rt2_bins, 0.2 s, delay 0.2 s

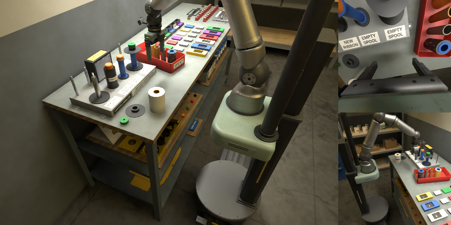R 527 -91 1028, 0 0 -100, -13 -99 0, 100. Base. Camera 24 815 1546, 32 -67 -67, -91 -42 -1

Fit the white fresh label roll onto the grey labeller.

0 111 160 123 128 128 128 23 128 128 128
